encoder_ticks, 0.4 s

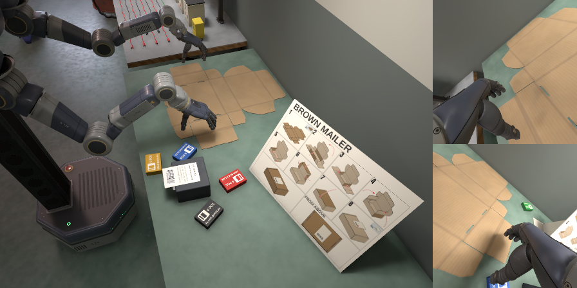R joints 20 48 -12 75 14 -90 -5, 616 -288 80, -9 0 -100, 100 0 -9, 89, tips 15 -5 124, 21 99 126, 4 98 125, -13 99 122, -28 97 106. L joints -1 65 -9 39 4 -72 8, 726 151 66, -9 0 -100, -100 -1 9, 87, tips 15 4 125, 21 -98 125, 4 -98 125, -12 -99 122, -28 -99 105. Torso joints 500. Base. Camera 459 -998 838, 20 61 -77, 95 -32 0
2270,2589,1908,2906,2205,1024,1993,89,15,-5,124,21,99,126,4,98,125,-13,99,122,-28,97,106,2032,2784,1941,2496,2096,1231,2144,87,15,4,125,21,-98,125,4,-98,125,-12,-99,122,-28,-99,105,500,0,0,2048

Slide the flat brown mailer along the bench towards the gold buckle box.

2209,2734,1913,2567,2206,1219,1983,89,15,-5,124,21,99,126,4,99,125,-13,99,122,-28,99,105,2031,2769,1938,2478,2092,1264,2140,88,15,5,125,21,-98,125,4,-98,125,-12,-99,122,-28,-99,106,500,0,0,2048
